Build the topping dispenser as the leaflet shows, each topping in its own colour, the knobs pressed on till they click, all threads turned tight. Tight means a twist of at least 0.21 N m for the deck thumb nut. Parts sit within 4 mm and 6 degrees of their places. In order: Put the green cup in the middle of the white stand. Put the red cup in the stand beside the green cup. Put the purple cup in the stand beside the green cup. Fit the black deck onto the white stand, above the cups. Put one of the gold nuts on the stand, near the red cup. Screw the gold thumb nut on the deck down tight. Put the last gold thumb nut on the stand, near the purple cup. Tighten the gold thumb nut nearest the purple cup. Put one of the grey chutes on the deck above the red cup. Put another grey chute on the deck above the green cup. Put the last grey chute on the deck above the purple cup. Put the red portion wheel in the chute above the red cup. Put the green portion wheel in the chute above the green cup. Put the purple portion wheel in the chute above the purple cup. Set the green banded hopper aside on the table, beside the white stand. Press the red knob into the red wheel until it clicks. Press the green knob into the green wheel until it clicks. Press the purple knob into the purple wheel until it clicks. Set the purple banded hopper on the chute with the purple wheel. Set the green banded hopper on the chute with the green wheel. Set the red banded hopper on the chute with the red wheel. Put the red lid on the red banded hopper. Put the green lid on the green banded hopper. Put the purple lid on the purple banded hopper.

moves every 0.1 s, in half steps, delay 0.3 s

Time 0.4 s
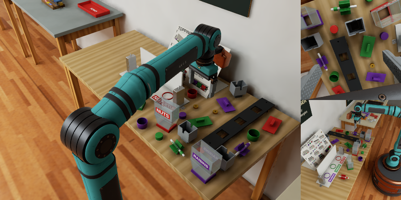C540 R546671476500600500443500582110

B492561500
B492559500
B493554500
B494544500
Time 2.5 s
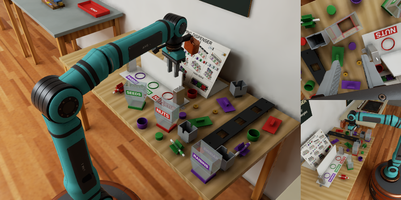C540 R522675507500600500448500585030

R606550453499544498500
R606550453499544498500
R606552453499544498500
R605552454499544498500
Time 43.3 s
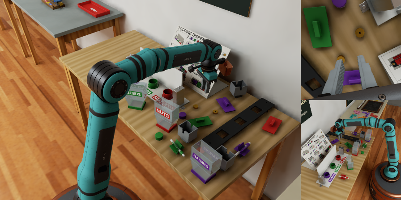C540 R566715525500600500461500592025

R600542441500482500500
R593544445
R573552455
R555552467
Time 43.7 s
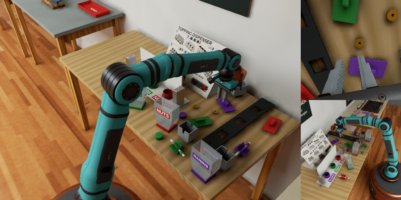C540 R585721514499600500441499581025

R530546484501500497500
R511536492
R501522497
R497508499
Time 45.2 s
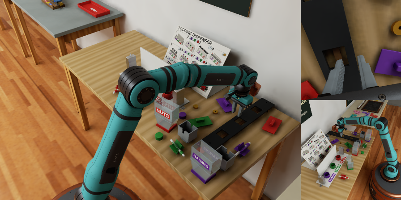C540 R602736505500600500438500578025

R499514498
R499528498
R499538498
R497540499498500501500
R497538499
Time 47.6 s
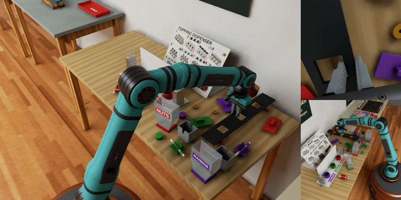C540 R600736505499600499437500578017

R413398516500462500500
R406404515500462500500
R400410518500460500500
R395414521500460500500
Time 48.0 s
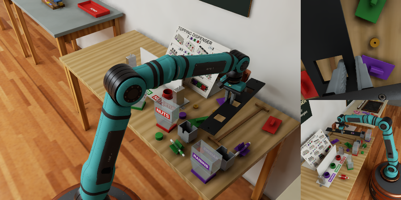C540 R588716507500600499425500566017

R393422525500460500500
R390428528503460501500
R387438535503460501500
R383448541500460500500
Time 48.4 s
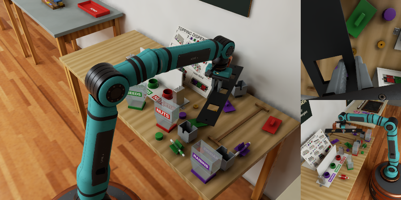C540 R570700510500600499411500545017

R381466549500460500500
R383482557500460500500
R388498566501460502500
R392510573501460502500
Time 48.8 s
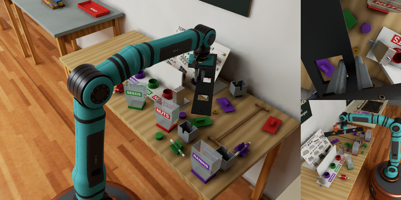C540 R550690517500600499402500521017

R398520581500460500500
R402526588502460499500
R408528594502460499500
R412528598501460502500
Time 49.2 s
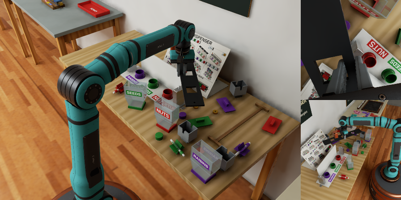C540 R530690529500600499400500495017

R418524600501460502500
R420522603501460502500
R424522606502460499500
R424522608502462499500
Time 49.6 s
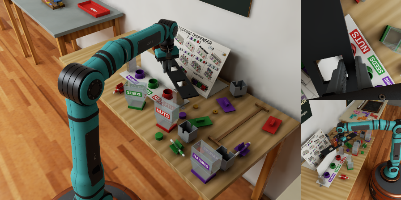C540 R513696546500600499405500469017

R427528604502468499500
R433534598503474501500
R448542579503484501500
R463550557501490502500
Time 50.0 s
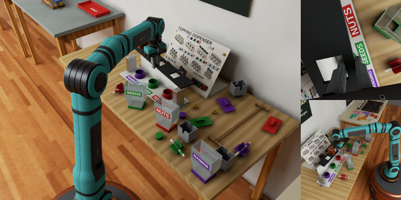C540 R500700565500600499415500447017

R480548529
R492540511
R498522501
hold
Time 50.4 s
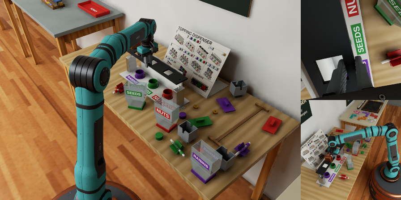C540 R490708578500600499422499438017

hold
hold
hold
hold
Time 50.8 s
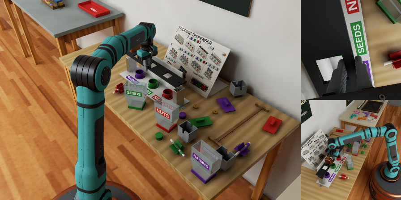C540 R490713579499600499422499438017

hold
R503494496502500499500
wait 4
R499498498501500497500
R499502498502502495500
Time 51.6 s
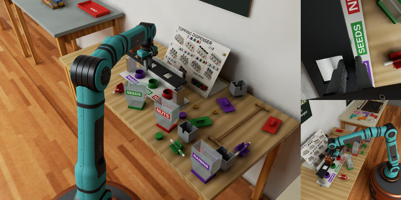C540 R490713579499600500422500438017

R499504498
R499506498
R499506498
R499506498
R499506498
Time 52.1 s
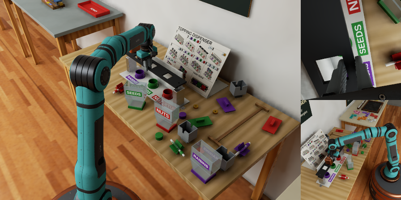C540 R490714579502600500421501439017

R501506497
R501508497
R501508497
R499508498
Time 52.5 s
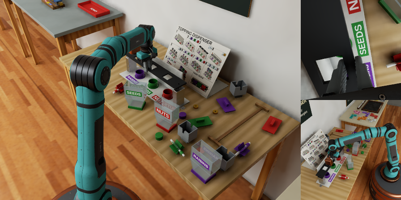C540 R490716579502600500421501439017

R499506498
R499506498
R501506497
R501506497
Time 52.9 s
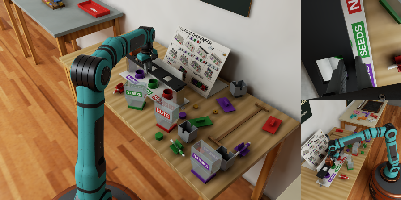C540 R490719579502600500421501439017

R501506497
R499506498
R499508498
R499506498
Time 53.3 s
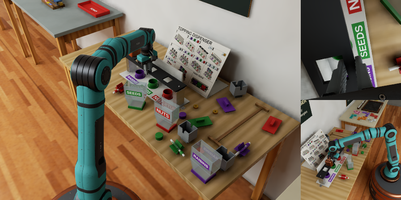C540 R490720579502600500421501438017

hold
R499496498
hold
hold
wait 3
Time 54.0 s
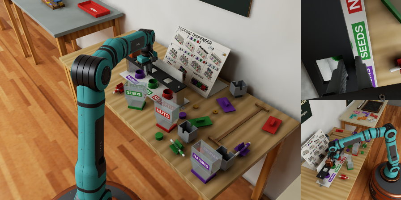C540 R490722579502600500421501439017

R501496497500500500510
R500496496500500500508
hold
hold
R499498498
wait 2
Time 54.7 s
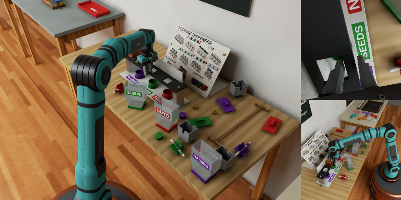C540 R490722579501600500421501438025

hold
R501482497
R500466496
R502446492500502500500
R508434486500504500500
R526428468500514500500
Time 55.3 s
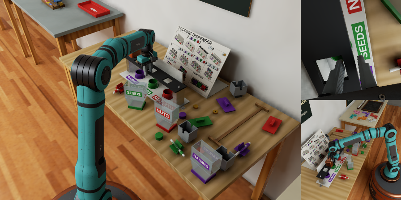C540 R490722579502600500421501438025

R545430445500524500519
R567440427501534502500
R582454416501538502500
R593472415500540500500
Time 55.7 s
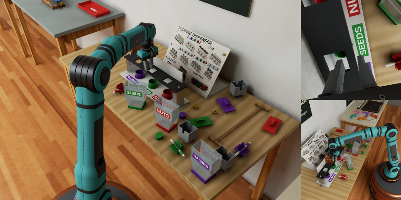C540 R492711577501600500419501441025

R598486417500540500500
R603500421500540500500
R605510424500540500500
R606520428500536500500
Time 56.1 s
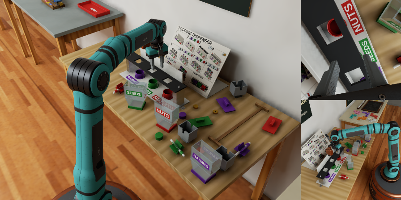C540 R506703563500600500408501460044

R606528431500530500500
R607534432500518500500
R606540435499508498500
R600552441499502498500
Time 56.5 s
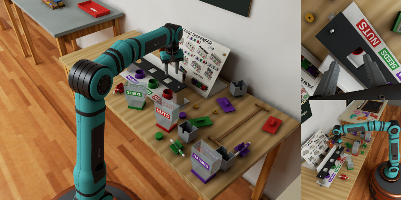C540 R524704550500600500401500484044

R591566445
R572584456
R552594467
R529594482
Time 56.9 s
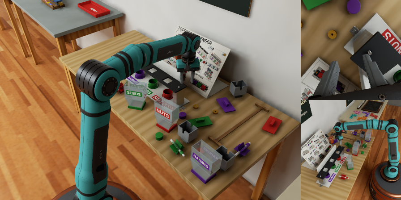C540 R543711539500600500400500492044

R513584491
R504562495
R501542497
R499524498
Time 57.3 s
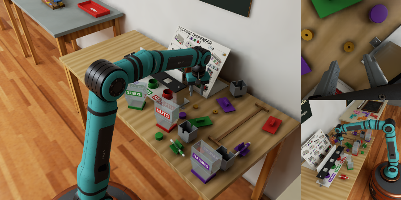C540 R554728532500600500400500492044

hold
hold
hold
R499504498
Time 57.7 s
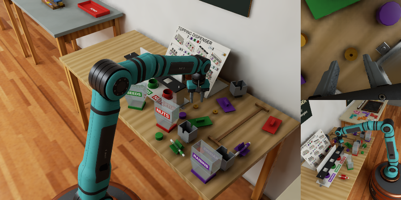C540 R555738532500600500400500492044

R499512498
R500526500
R500536500
R499540498
R499536498
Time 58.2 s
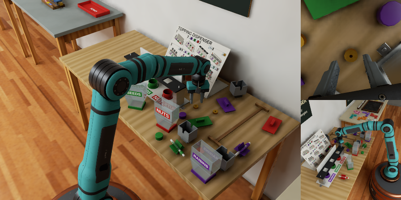C540 R555739532500600500400500492044

R499524498
R499514498
hold
R499500498
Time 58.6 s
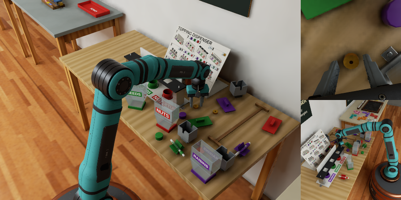C540 R555746532500600500400500492044

hold
R499498498500500500460
R499498498500500500460
R499498498500500500464
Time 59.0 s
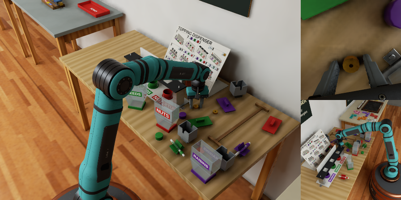C540 R555748532500600500400500492044

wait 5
R499482498
R499464498
R500432500
R500410500500496500500
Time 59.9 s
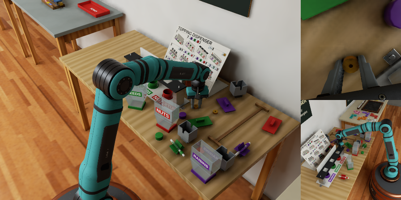C540 R555748532500600500400500492027

R504388503500484500500
R503378505500472500500
R498376513500462500500
R485380518500458500500
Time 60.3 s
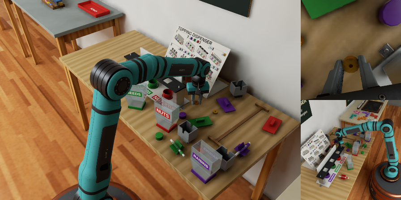C540 R555739532500600500400500492027

R457394521500456500500
R430410522500456500500
R407436521500458500500
R402460517500460500500
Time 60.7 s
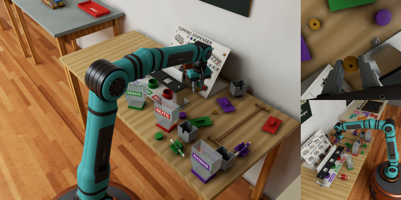C540 R555717534500600500404500471027

R413492511501468502500
R433516507501478502500
R460532502501488502500
R481532499
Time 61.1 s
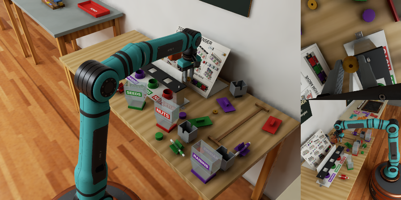C540 R540705538501600500415501447027

R496520497
R501508497500500500500
hold
hold
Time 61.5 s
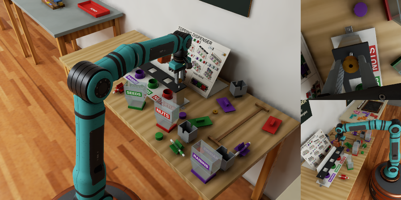C540 R531709539500600500421500438027

hold
R499498498
R499502498
R497506499
R499508498
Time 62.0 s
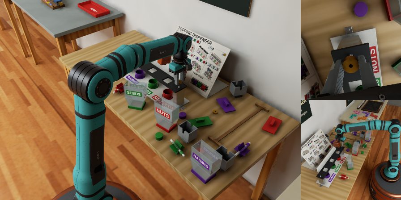C540 R531710539500600500421500438027

R499510498
R499510498
R499510498
R499508498
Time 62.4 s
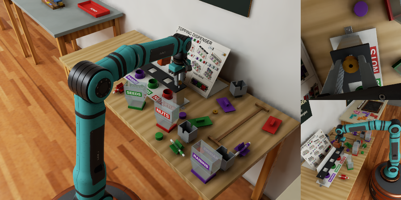C540 R531712540500600500421500438027

R499508498
R499508498
R499508498
R501510497
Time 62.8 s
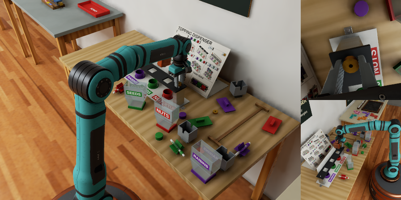C540 R531714540500600500421500438027

hold
R499504498
hold
hold
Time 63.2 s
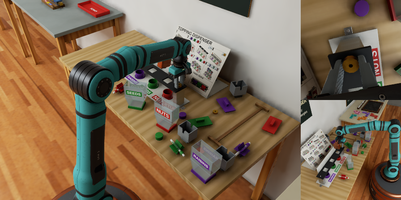C540 R531716540500600500421500438027

R499500498500544500500
R499500498500586500500
R499500498500618500500
R499500498499624498500
R499500498499626498500
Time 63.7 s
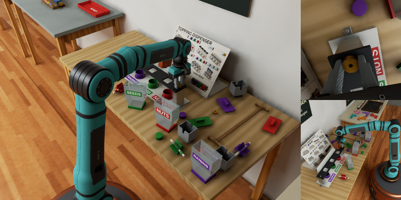C540 R531716540500600500414500449027

R499500498500626500500
R499500498502624499500
R499500498501624497500
R499500498501626497500
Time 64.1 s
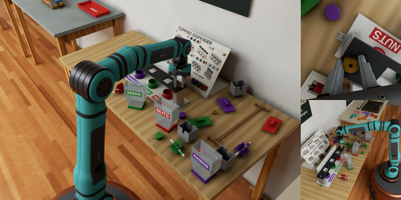C540 R531716540500600499403500523027

R499500498500626500500
R499500498500626500500
R499500498500624500500
R497500499499624498500
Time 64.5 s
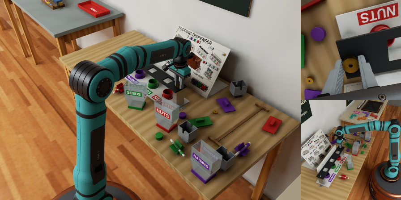C540 R531716540500600500447500585027

R497500499500626500500
R497500499500626500500
R497500499500626500500
R497500499500624500500
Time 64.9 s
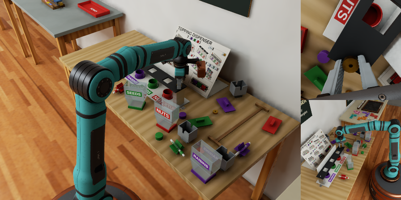C540 R531716539500600500521500598027

R497500499500624500500
R497500499502626499500
R497500499502626499500
R498500501500626500500
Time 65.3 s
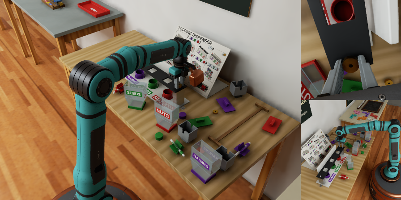C540 R531716539500600500584500555027

R500500500500618500500
R500500500500582500500
hold
hold
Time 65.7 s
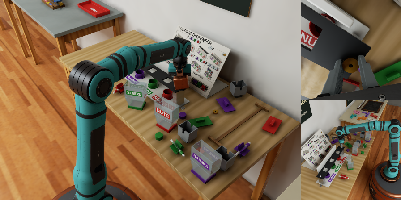C540 R531716539500600500598500480027

hold
hold
R499498498
hold
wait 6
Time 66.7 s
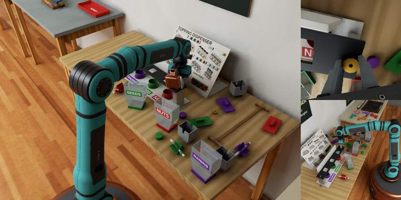C540 R531716539500600500590500456027

R499498498500500500510
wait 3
R499496498500496500500
R500498500500484500500
R500500500500462500500
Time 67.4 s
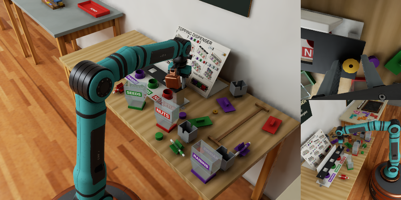C540 R531717539500600499590500456037

R500500500500428500500
R499498498500396500500
R499496498500376500500
R499498498500370500500
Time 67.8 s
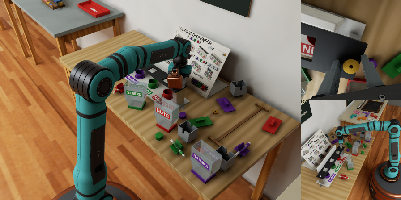C540 R531717540500600499595500469037

R499498498500370500500
R499498498500370500500
R499496498500368500500
R499496498500368500500
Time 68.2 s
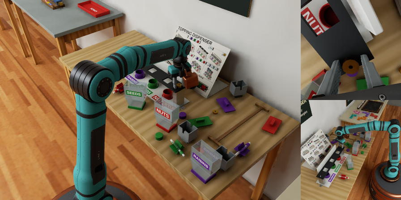C540 R531717540500600499590500543037

R499498498500370500500
R499498498500370500500
R499498498501370502500
R499496498501370502500
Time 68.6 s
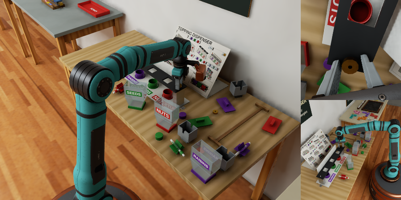C540 R531717540500600499530501595037

R501496497500370500500
R501496497500370500500
R498498496500368500500
R499498498501368502500
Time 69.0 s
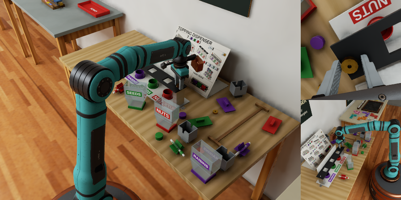C540 R531717540500600499461501592037

R499498498501370502500
R501498497500370500500
R501498497500370500500
R499496498500370500500
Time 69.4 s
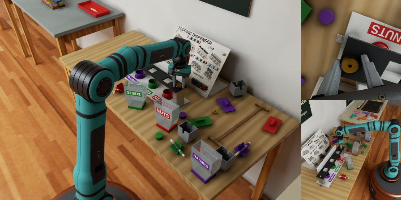C540 R531717540501600500403501524037

R499496498498370501500
R499498498498370501500
R499498498498368501500
R499498498499368503500
